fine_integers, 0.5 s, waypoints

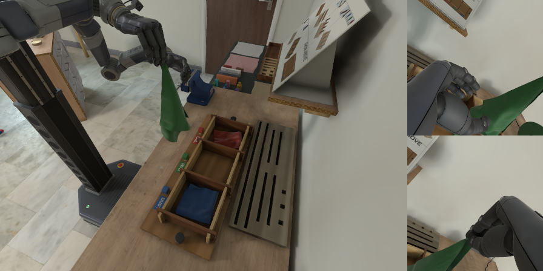R 562 19 453, 50 -19 -85, 85 -12 52, 0, tips 13 43 124, 20 51 126, 3 49 126, -12 47 121, -28 49 109. L 509 169 312, 26 -95 -16, -97 -25 -5, 45, tips 15 -17 125, 21 -77 126, 4 -77 126, -13 -78 122, -28 -80 109. Base. Camera 851 -439 720, -23 64 -74, 94 35 1
56189,1857,45341,20116,16936,3680,0,1299,4277,12443,2004,5063,12567,278,4911,12586,-1211,4686,12120,-2798,4899,10931,50890,16942,31196,15131,-12199,13350,4548,1514,-1658,12461,2089,-7706,12574,416,-7705,12556,-1269,-7775,12195,-2775,-7954,10870,0,0,0

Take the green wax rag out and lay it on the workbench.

57008,1950,45541,19513,15292,3111,43,1729,6430,11536,1997,3793,12013,412,4260,12262,-1209,4669,12111,-2789,4896,10932,49696,16709,29596,15458,-11394,13866,4381,1500,-1676,12459,2091,-7646,12573,414,-7702,12558,-1271,-7715,12194,-2768,-7938,10871,9,-6,-1
